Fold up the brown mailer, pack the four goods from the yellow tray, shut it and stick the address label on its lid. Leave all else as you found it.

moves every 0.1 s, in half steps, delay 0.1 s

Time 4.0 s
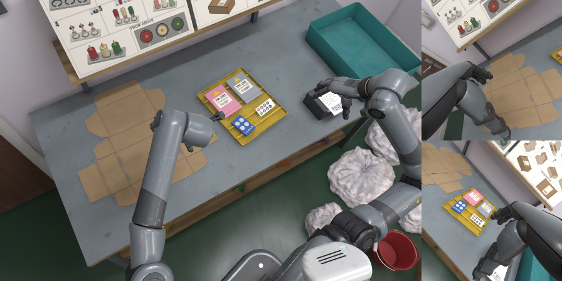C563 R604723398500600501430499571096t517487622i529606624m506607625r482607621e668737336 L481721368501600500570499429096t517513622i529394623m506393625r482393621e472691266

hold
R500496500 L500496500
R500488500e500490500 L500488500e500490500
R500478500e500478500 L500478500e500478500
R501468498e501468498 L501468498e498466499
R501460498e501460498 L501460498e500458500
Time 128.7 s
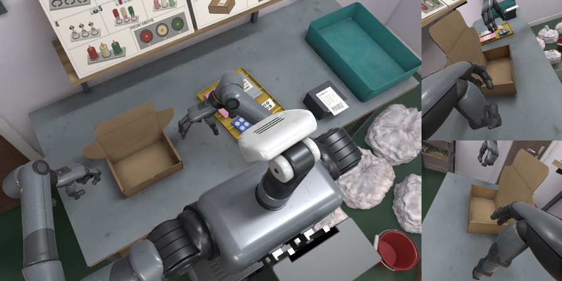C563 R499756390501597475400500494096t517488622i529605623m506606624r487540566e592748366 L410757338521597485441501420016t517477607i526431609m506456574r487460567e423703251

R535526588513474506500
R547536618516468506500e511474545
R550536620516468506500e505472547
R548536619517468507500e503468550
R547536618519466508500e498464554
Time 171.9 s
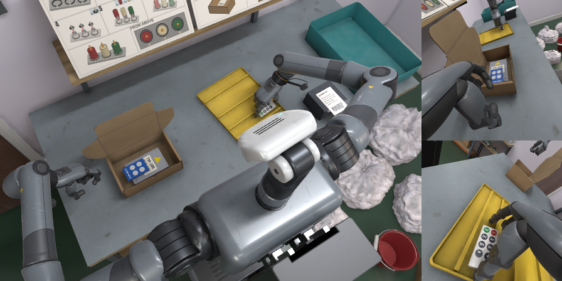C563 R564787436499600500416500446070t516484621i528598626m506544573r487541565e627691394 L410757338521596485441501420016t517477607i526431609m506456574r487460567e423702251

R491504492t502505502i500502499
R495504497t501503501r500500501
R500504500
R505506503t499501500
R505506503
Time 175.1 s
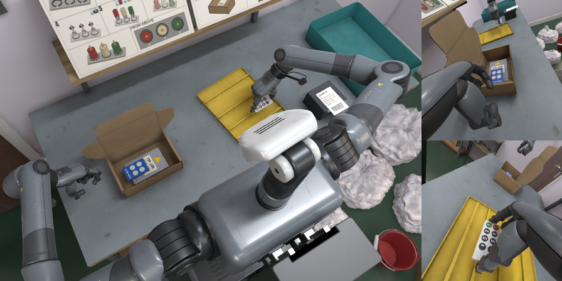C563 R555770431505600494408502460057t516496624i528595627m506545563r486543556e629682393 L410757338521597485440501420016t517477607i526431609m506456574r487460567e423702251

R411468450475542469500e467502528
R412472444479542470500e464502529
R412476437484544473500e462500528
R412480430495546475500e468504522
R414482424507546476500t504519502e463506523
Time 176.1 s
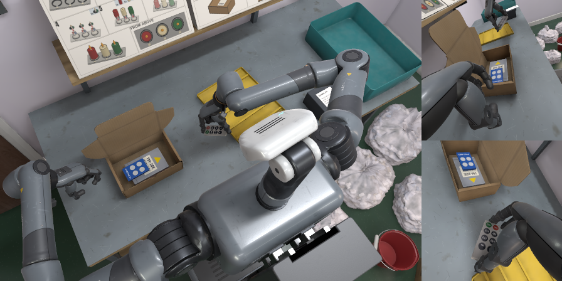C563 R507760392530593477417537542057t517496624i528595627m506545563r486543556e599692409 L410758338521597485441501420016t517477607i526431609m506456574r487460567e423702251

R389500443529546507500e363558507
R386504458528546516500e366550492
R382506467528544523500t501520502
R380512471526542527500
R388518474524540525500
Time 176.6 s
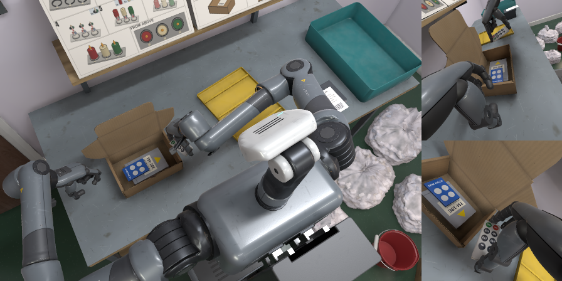C563 R475760380511599492441512580057t517496624i528595627m506545563r486543556e563706405 L410757338521597485440500420016t517477607i526431609m506456574r487460567e423702251

R410534476517532518500e404532449
R432548479508524510500e427526451
R463538490502514504500
R489518498
hold
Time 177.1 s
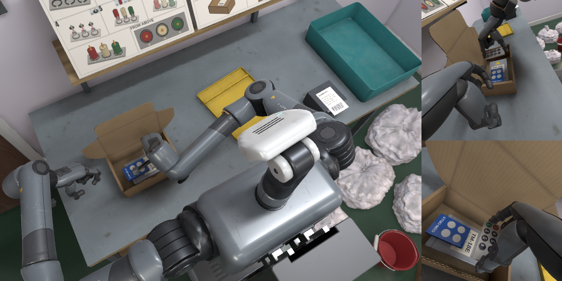C563 R456769375499600502460498591057t516497624i528595627m506545563r486543556e546712396 L410758338521596485441501420016t517477607i526431609m506456574r487460567e423701251

hold
hold
hold
R499528504
R498554506
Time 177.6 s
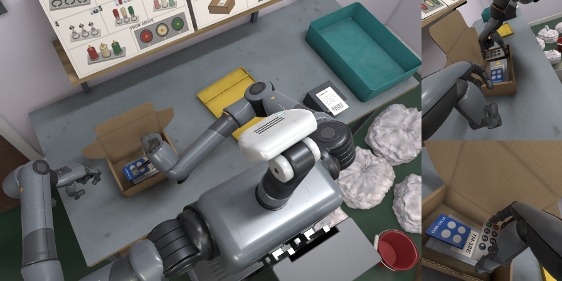C563 R456769376499600502459498591057t516497624i528595627m506545563r486543556e547713395 L410758338521596485441501420016t517477607i526431609m506456574r487460567e423701251

R498558506
R498548506
R499538504t504519502
R502528501t503514502i499490502e498504496
R503514499t501505501i500497501
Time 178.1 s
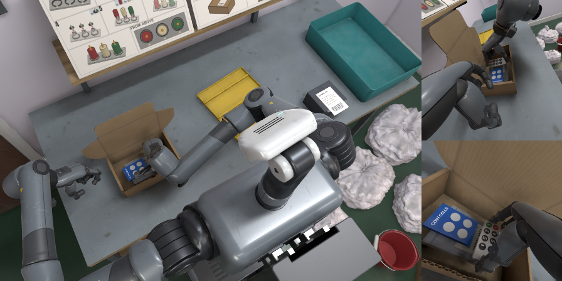C563 R456783377499600501460498591057t516497624i528595627m506545563r486543556e547717393 L410758338521597485441501420016t517477607i526431609m506456574r487460567e423702251

R500504500t499500500i500501500
Rt499498500i500501500
Rt499498500i500501500
Rt500498500i500502500
hold
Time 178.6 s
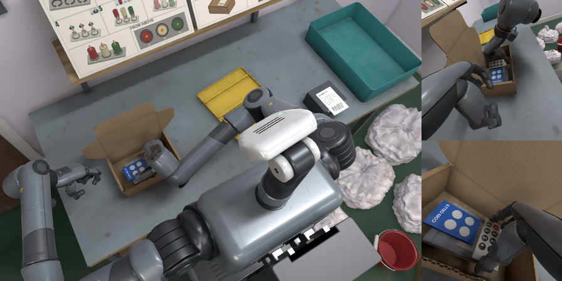C563 R456784377499600501460498591061t516493624i528597626m506545563r486543556e546717393 L410758338521596485441501420016t517477607i526431609m506456574r487460567e423702251

Rt500497499i500502499m500499502r500499502
Rt500497499i500504499m500499506r500499505
Rt501496499i501505499m500498507r500499505
Ri501506498m500499507r500499505
Rm500500505r500499505
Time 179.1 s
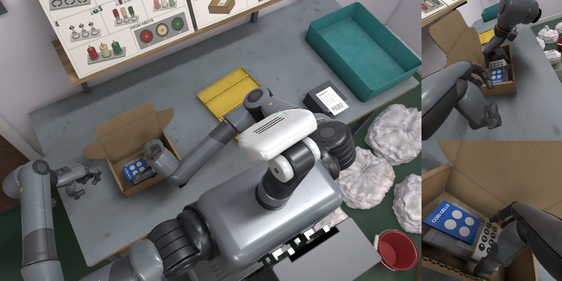C563 R456784377499600501460498591065t516490623i528600626m506543569r487542561e546717393 L410758338521597485441501420016t517477607i526431609m506456574r487460567e423702251

Rm500501504r500499505
Ri500504499
Rm500500502
Rr500500501
Ri500502499
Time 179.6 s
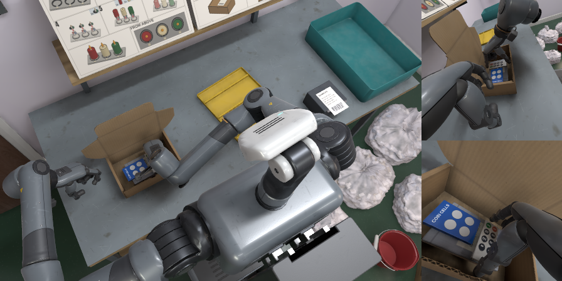C563 R456784377499600501460498591068t517489622i529602625m506544574r487540566e546717393 L410758338521596485441501420016t517477607i526431609m506456574r487460567e423702251

hold
R500502500
hold
hold
hold
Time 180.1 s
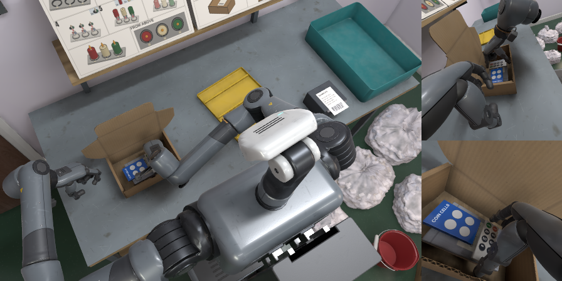C563 R456784377499600501460498591066t517489622i528599626m506544575r487540567e546717392 L410758338521596485441501420016t517477607i526431609m506456574r487460567e423702251

hold
hold
R503498499
hold
R500498500
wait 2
R500466500
R502434501500498500500
R506430499499494502500
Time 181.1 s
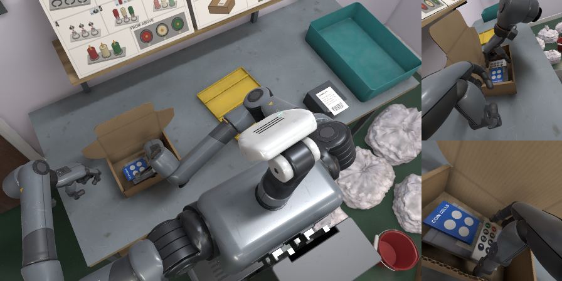C563 R456781377499600501460498591066t517489622i528599626m506544575r487540567e547716393 L410758338521596485441501420016t517477607i526431609m506456574r487460567e423702251

R510442499498488503500e520474528
R514456497494480506500e531474533
R517466497492476509500
R518470498491474511500
R519470496491472511500
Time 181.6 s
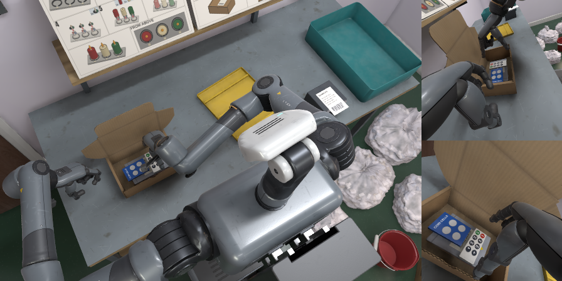C563 R459766376494600497447499585066t517489622i528599626m506544575r487540567e554710401 L410758338522596485441501420016t517477607i526431609m506456574r487460567e423702251

R519472496492472509500
R518474498492474509500
R511484498496484507500
hold
hold
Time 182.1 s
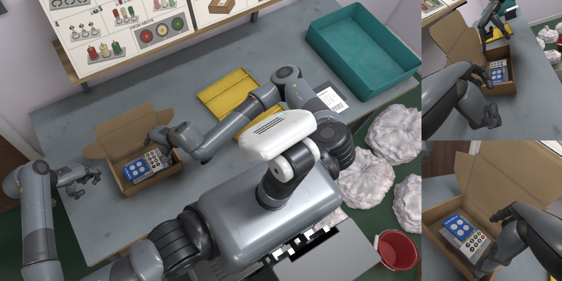C563 R463759375487599489429499571066t517489622i528599626m506544575r487540567e567707406 L410757339521597485441501420016t517477607i526431609m506456574r487460567e423702251

R500500500498500499500
hold
hold
B499500501
B492500511
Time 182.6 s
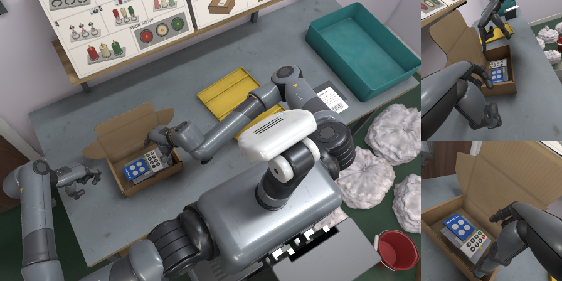C563 R463759375488599488429500571066t517489622i528599626m506544575r487540567e567707406 L410758338521596485441501420016t517477607i526431609m506456574r487460567e423702250

R500500500 B479499528
R502498494 B468499546
R502494487 L502496487 B462498554
B465498550
B475499536
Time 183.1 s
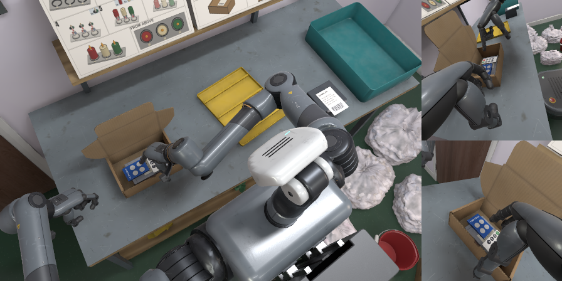C563 R461759351489599487420500560066t517489622i528599626m506544575r487540567e558707395 L413757308523597488452501412016t517477607i526431609m506456574r487460567e439702219

B489499514
R497506514 L497504514
hold
L500500503
hold
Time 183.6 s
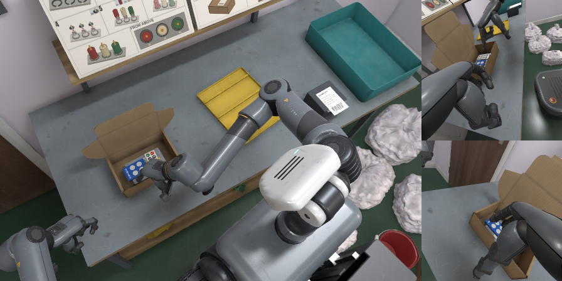C563 R460760345490599486418500557066t517489622i528599626m506544575r487540567e557707393 L415758300524596489456500410016t517477607i526431609m506456574r487460567e442702215

hold
hold
hold
hold
hold
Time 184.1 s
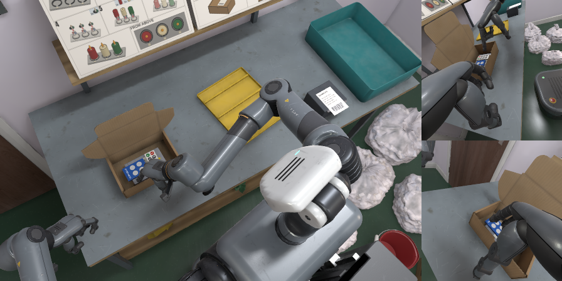C563 R461760344490599486418500557066t517489622i528599626m506544575r487540567e557707393 L415758299524596489456501410016t517477607i526431609m506456574r487460567e443702215

B500500500
Lt500502504i500496506
Lt500511512i501485514
Lt500524515i502472515
Lt500530511i503469508
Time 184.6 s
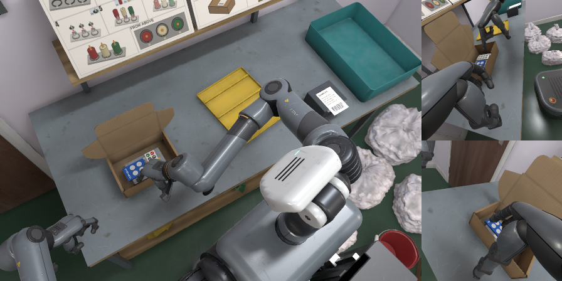C563 R461760344490599486418500557066t517489622i528599626m506544575r487540567e557707393 L415758299524596489456501410027t517482615i527421619m506456574r487460567e443702215

Lt500526503
hold
hold
hold
Lt500501500
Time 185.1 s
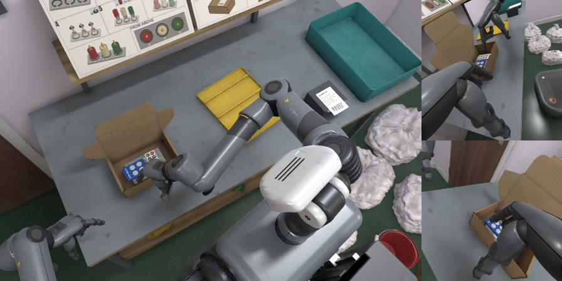C563 R461760344490599486418500557066t517489622i528599626m506544575r487540567e557707393 L415758299524596489456501410070t517512622i529395624m506456574r487460567e443702215

Le507526504
Le517556508
Le523574516
L501500501e525576523
Le526572531
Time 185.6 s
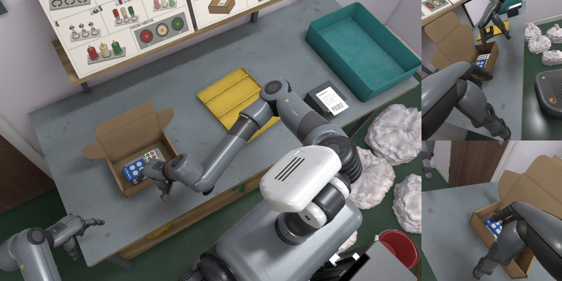C563 R461760344490599486418500557066t517489622i528599626m506544575r487540567e557707393 L415758299524597489456501410070t517513622i529395624m506456574r487460567e447716218

Le526568536
Le526566545
Le527564550
Le525556555
Le525550557
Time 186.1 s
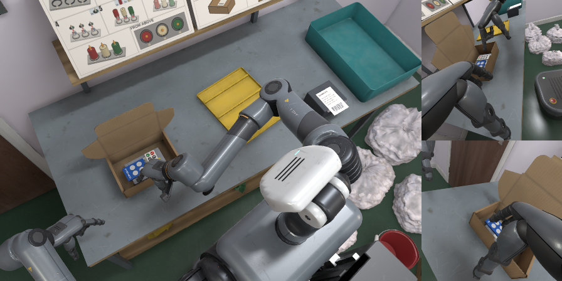C563 R461760344490599486418500557066t517489622i528599626m506544575r487540567e557707393 L415758299524596489456501410070t517513622i529395624m506456574r487460567e455734230

Le516530541
hold
hold
hold
Re504514496
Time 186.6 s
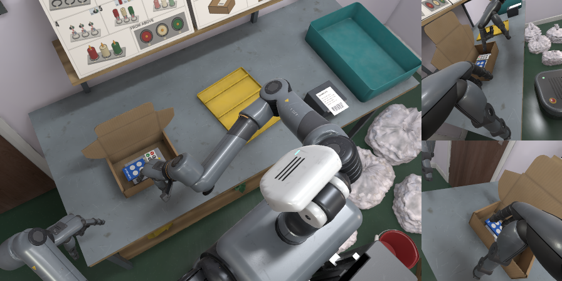C563 R461760344490599486418500557066t517489622i528599626m506544575r487540567e557707393 L415758299524596489456501410070t517513622i529395624m506456574r487460567e457738235

Re514544486
R500498500e521568473
Re523578461
Re523576456
R499500499e520574450 L500500500
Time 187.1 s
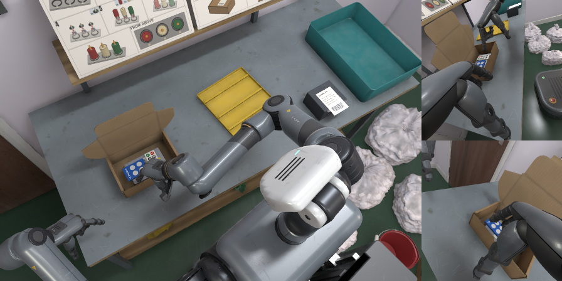C563 R461759344490599486418500557066t517489622i528599626m506544575r487540567e562723385 L415758299524596489456500410070t517513622i529395624m506456574r487460567e457738235

Re517568444
R500500500e517564439
Re514558439
R500500500e508536460
hold
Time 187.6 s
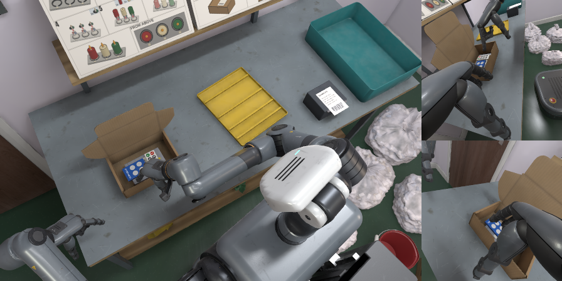C563 R461760344491599486418500557066t517489622i528599626m506544575r487540567e566739371 L415758299524596489456500410070t517513622i529395624m506456574r487460567e457738235

hold
hold
hold
R501504531506504506500i500501499 L497484538504484487500t500493502i499505502e482486502
R500510561510508512500t500506501i500496499 L492468578507466476500t500486502i499512502e465472502
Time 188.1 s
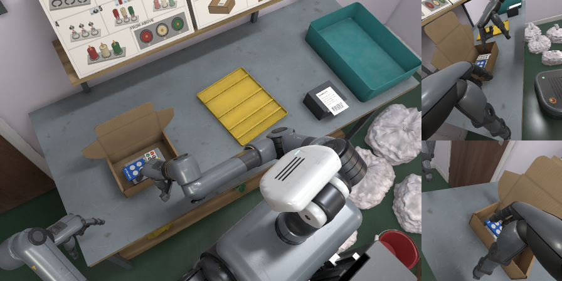C563 R461760346489599488418498558066t517489622i528598626m506544575r487540567e567738371 L415756302528596491460503408069t517512622i529395624m506456574r487460567e455737235

R499514574512508514500t500510501i499491499 L492460595508458472500t500482501i498516501e462470505
R499514574512508511500t500511501 L494462594509458470500t500487500e478486517
R500514572513508512500t500512500i499492499 L494462591511458469500t500490500i499508499
R500512564513508512500t500511500i499490500 L494462591511456469500t500489500i499509500
R501508540t500511500i499488500 L495462592511456469500t500485500i499512500
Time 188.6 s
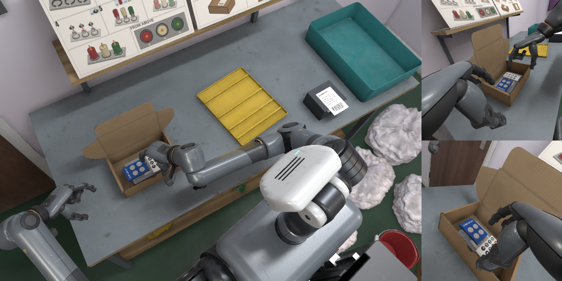C563 R460763366477597501424482562044t517505624i527586625m506544575r487540567e576737375 L413746328553584514501516401039t517491624i527414625m506456574r487460567e450734242

Rt500512500i499488500 L494462594511456469500t500487500i499512500
Rt500511500i499488500 L494464591509460470500t500491500i499512500
Rt500509500i499488500 L495462589511462471500t500494500i499510500
Rt500507500i499488500 L495458589511470471500t500495500i499505500
Rt500508500i500494500 L495454589512478473500t500498500i500504500
